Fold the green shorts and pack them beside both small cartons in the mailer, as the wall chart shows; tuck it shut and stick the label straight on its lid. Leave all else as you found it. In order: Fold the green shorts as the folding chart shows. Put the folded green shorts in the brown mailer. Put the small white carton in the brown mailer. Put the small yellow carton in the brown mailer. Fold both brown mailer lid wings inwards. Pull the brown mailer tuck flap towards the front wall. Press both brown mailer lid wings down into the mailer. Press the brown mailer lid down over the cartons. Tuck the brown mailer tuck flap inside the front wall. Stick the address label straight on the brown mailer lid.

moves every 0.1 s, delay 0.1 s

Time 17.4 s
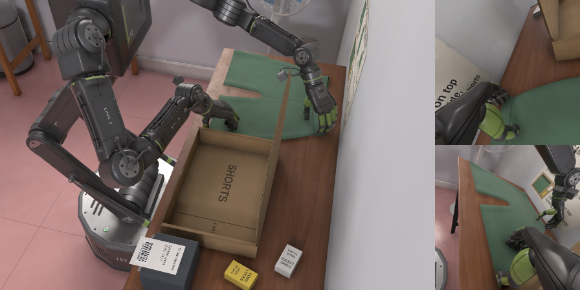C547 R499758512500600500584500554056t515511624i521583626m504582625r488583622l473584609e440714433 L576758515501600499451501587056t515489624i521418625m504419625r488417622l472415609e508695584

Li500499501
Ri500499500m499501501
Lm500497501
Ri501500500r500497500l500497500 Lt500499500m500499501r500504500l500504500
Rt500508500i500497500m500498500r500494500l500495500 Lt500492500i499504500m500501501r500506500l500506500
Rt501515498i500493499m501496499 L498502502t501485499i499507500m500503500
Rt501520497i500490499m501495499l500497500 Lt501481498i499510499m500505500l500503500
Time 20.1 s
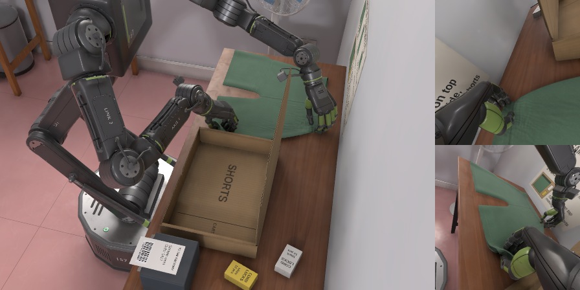C547 R499758512500600500584500554014t517539621i521566624m504570624r488570622l472571609e439714433 L576758515500600499451501587012t517460619i521434624m504431623r488429622l472427609e508695584

Rt499491503i500502501m500500501r499500500l500501500 Lt499505503m500502501r500506500l500506500
Rt499486503i500505501m500502501r500504500l500504500 Lt499506503i500500501m500502501r500505500l500505500
Rt499486503i500506501r500505500l500505500 Lt499506502r500504500
Rt499488502i500506501m500502501 Lt499505502r500503500l501503500
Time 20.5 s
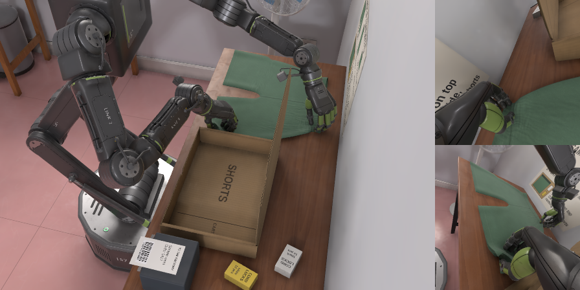C547 R499758512500600500584500554028t516528624i521569625m504572625r488571622l472573609e439714433 L575758515501600499451501587016t516465623i521435624m504433624r488436622l472434609e508695584

Rt499490501 Lr500503500l501503500
Rt499491500i500504500 Lt499504501m500501501
Rt500493500
Rt500504500i500498500m500499500r500493500l500494500 Li500499501
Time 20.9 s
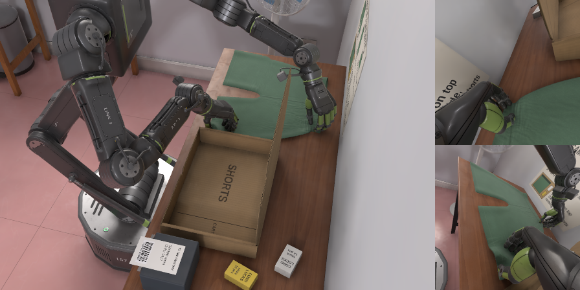C547 R499758512500600500584500554038t515520624i521573625m504572625r488573622l472575609e440714433 L575758515500600499451501587017t516467623i521435625m504434625r488439622l473436609e508695584

Rt501513498i500494499m500497499 Lt500506501i500497501m500498501r500496500l499496500
Rt502522495i500489498m500495498r500495500 Lt500508501i500496500m500495500r500492500l500492500
Rt502525493i500488497m500494498 Lt500508501i500495500r500491500l500491500
Rt501512497i500493499m500496499r500499500l500498500 Lt499508501m500495501
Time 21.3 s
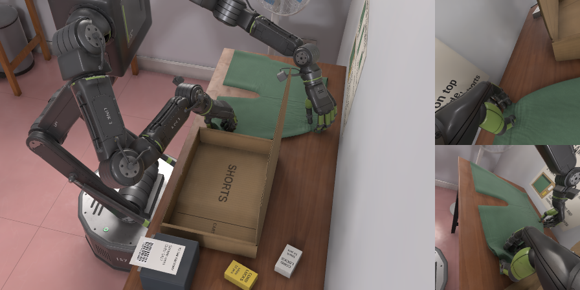C547 R499758512500600500584500554017t516535621i521565624m504569624r488567622l472569609e440714433 L575758515500600499451501587022t515470624i521433625m504433624r488433622l472431609e508695584

Rt500500501i500499500r500498500l500497500 Lt499509501i500496501m500495501
Rt499493503i500501501m500498501r500497500l500496500 Lt499509501
Rt499493503i500502501r500497500 Lt499509501m500495501
Rt500494502i500502501m500499501 Lt500499501i500501500m500499501r500506500l500506500
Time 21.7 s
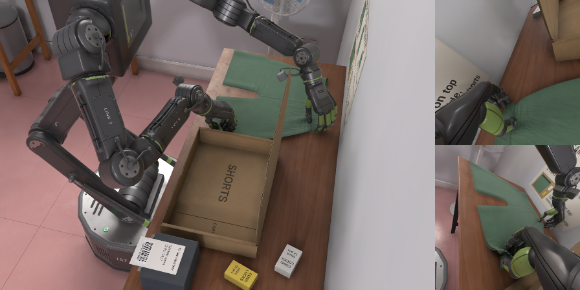C547 R499758512500600500584500554012t516537622i521562624m504567625r488564622l472565609e439714433 L575758515500600499451501587032t515476624i521429626m504430625r488429622l473427609e508695584

Rt500493502i500503501r500502500l500502500 Lt501491499i500504499m500502500
Rt500491502i500505501m500501500r500505500l500505500 Lt501484496i500508498m500504499
Rt499491502i500505501r500505500l501506500 Lt501484495i500508498m500504499r500502500l500502500
Rt499491502i500505501 L499501502t500492498i500504499
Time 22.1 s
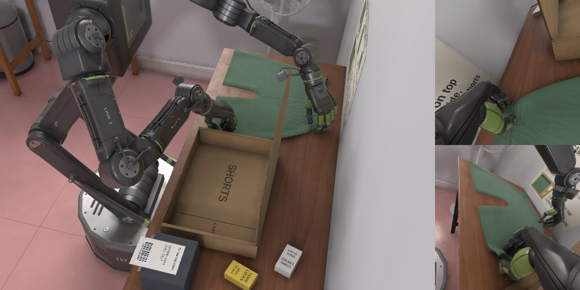C547 R499758512500600500584500554020t516531623i521565625m504568625r488566622l472568609e439714433 L575758515500600500451501587017t516466622i521435624m504433624r488435622l473433609e508695584

Rt499492501m500501501 Lt500501501i500500501m500500501r500502500l500502500
Rt500497501i500500501m500498501r500499500l500498500 Lt500501501i500501500m500501501
Ri500499500 Lr500502500l500502500
Rt500504499i500497499m500498499r500494500l500494500 Lt501495499i500504499m500503500r500502500l500502500
Rt501516496i500492498m500495498r500494500l500494500
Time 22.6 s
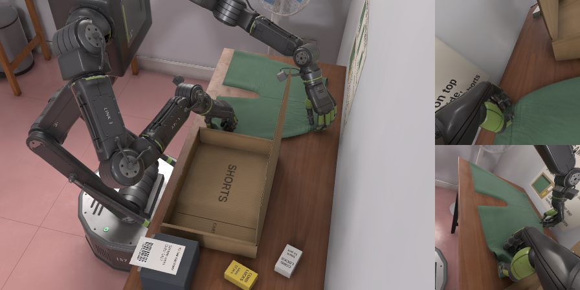C547 R499758512500600500584500554025t515527624i521567626m504568626r488567622l473569609e440714433 L575758515500600499451501587011t516462622i521437624m504435624r488437622l472435609e508695584

Rt502524492i500488496m500493497 Lt500496499
Ri500490497 Lt499500500i500501500m500501500r500502500l500502500
Rt501509497m500497499r500498500l500498500 Lt499503502i500499501
Rt500502500i499497500m500499501 Lt499505502i500498501m500500501
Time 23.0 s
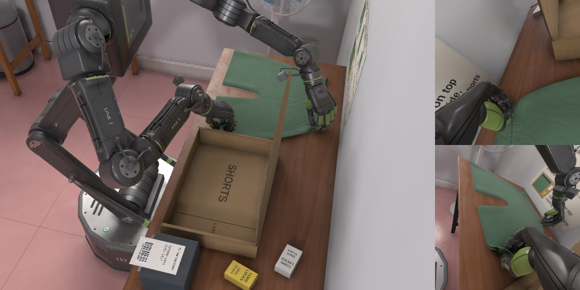C547 R499758512500600500584500554002t516543620i521559623m504562623r488561622l473563609e439714433 L576758515500600499451501587005t516459621i521440624m504437624r488440622l472438609e508695584

Rt501505498i499495499m500498500r500498500l500498500 Lt500500501i500501500m500501500r500501500l500501500
Rt501505499r500498500l500498500 Lt500498499i500502499m500502500r500502500l500502500
Rt501510497i500492498m500496499r500498500l500498500 Lt501492497i500505499m500504500
Lt501490496i500506498m500504499
Rt503518491i500487495m501493498r500498500l500498500 Lt502483493i500510497m500505499
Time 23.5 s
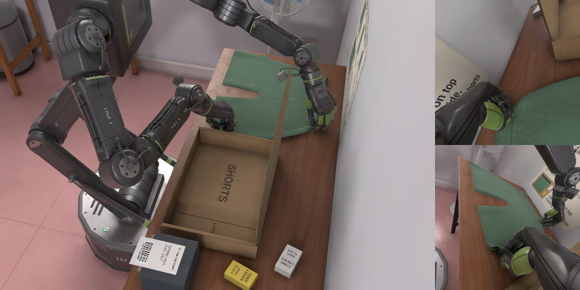C547 R499758512500600500584500554001t516544621i521559624m504561624r487559622l472560609e439714433 L576758515500600500451501587000t516454620i521443623m504441624r488442622l472440609e508695584

Rr500498500 Lt502484492i499510496m500505498r500501500l500501500
Rt503522488i499484494m500492497r500498500 Lt503482490i499513495m500505498
Rt503523487m500492497l500499500 Lt503483491i499514495m500505499r500502500l500502500
Rt503524487i499483493r500498499 Lt504483491
Ri499482493m501492497l500499500 Lt504483491i499515494m500505499r500502500l500502500
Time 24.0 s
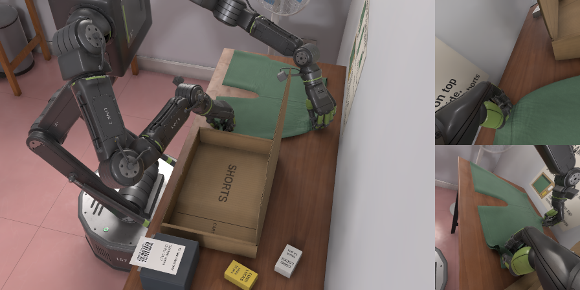C547 R499758512500600500584500554000t516544621i521559625m504560624r487557622l472558609e439714433 L575758515500600500451500587000t515449618i521443624m504445623r488444622l472442609e508695584

Rm500491497r500498499l500499500 Lt500510506i500500501m500500502r500505500l500505500
Rt503525487m500491497r500498500l500499500 Lt500509506i500501501m500501502r500505500l500506500
Ri498481493l500499500 Lt500506504m500502501r500505500l501506500
Rm501491496r500498500l500499500 Lt500500502i500503501m500503501r500505500l501505500
Rt504526486i499480492r500497500l500498500 Lt500498501i500504501m500504501r500504500
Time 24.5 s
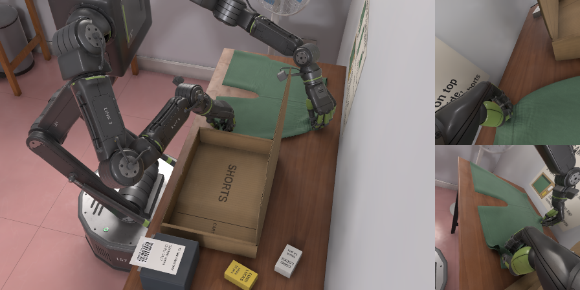C547 R499758512500600500584500554000t515544621i520559625m504559625r487556622l472557609e439714433 L575758515500600499451501587000t515455624i521444625m504446625r488449622l472449610e508695584

Rt504527486m501491496 Li500505500m500504500
Li500507499m500506500
Lt501493498m500502499
Lt503479492i499513495m501505497
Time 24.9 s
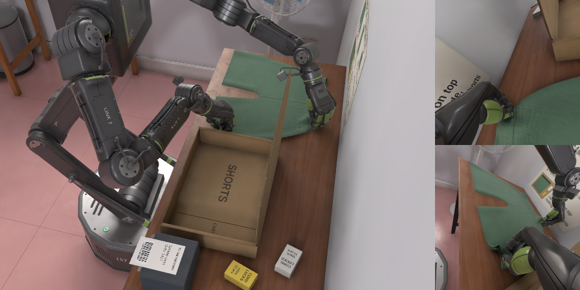C547 R499758512500600500584500554000t515544622i518559625m505558625r487555623l472555609e439714433 L576757515501600499451501587000t514456625i521446626m504449626r488453622l473451610e508695584

Rm500490496 Lt505466484i498520491m501508495
Lt506461479i498523489m501510494
Lm501510495
Ri502479492 Lt506466481i497523489
